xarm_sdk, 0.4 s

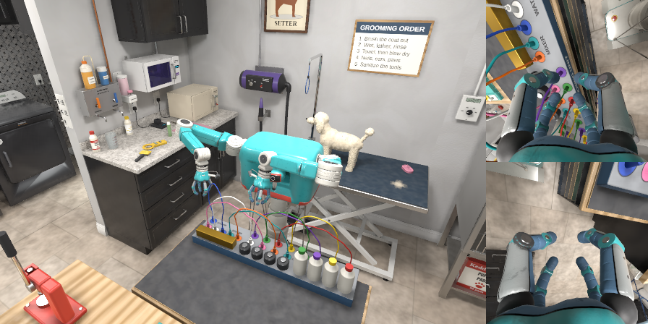R 322 -324 1032, 18 3 -98, 81 -57 13, 44, tips 0 -28 123, 29 0 123, 0 29 123, -29 0 123. L 337 13 1099, 29 -10 -95, -88 -43 -22, 32, tips 0 23 123, 23 0 124, 0 -23 123, -22 0 123. Base. Camera 1343 479 1923, -77 -42 -48, -47 88 -1
right.set_servo_cartesian([322.3, -324.0, 1031.8, 172.7, -7.3, 55.9])
right.set_gripper_position(297)
right.move_thumb(0.0, -28.4, 122.8)
right.move_index(28.5, 0.0, 123.2)
right.move_middle(0.0, 29.1, 123.3)
right.move_ring(-28.5, 0.0, 123.2)
left.set_servo_cartesian([336.6, 13.5, 1098.9, -166.8, -12.0, -66.8])
left.set_gripper_position(218)
left.move_thumb(0.0, 22.8, 123.2)
left.move_index(23.1, 0.0, 123.5)
left.move_middle(0.0, -22.9, 123.5)
left.move_ring(-22.4, 0.0, 123.2)
base.move(0.0, 0.0, 0.0)

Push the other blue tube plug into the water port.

right.set_servo_cartesian([321.2, -325.7, 1032.1, 172.7, -7.2, 55.8])
right.move_thumb(0.0, -28.5, 122.8)
right.move_index(28.2, 0.0, 122.9)
right.move_middle(0.0, 29.0, 123.4)
right.move_ring(-28.7, 0.0, 123.2)
left.set_servo_cartesian([336.9, 13.6, 1098.7, -166.8, -12.0, -66.8])
left.set_gripper_position(220)
left.move_thumb(0.0, 22.3, 123.6)
left.move_index(23.0, 0.0, 123.6)
left.move_middle(0.0, -23.4, 123.3)
left.move_ring(-22.9, 0.0, 123.5)
